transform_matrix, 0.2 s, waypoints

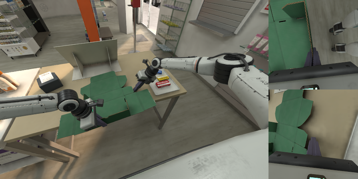R 604 -171 821, 17 46 -87, 11 -89 -45, 0. L 405 71 830, 1 -25 -97, -100 -2 -1, 3. Base. Head -17 48. Camera 146 -24 1356, 64 -19 -74, -29 -96 0
right matrix: 0.980 0.108 0.168 0.604 0.018 -0.886 0.463 -0.171 0.199 -0.450 -0.870 0.821; gripper: 0.000
left matrix: 0.018 -1.000 0.015 0.405 -0.968 -0.021 -0.250 0.071 0.250 -0.010 -0.968 0.830; gripper: 0.003
base: 0.000 0.000 0.000
head: -0.295 0.838

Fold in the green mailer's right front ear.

right matrix: 0.979 0.110 0.174 0.603 0.018 -0.888 0.460 -0.156 0.205 -0.447 -0.871 0.822
left matrix: 0.021 -1.000 0.004 0.405 -0.973 -0.021 -0.229 0.070 0.229 0.001 -0.973 0.826; gripper: 0.000
head: -0.293 0.836
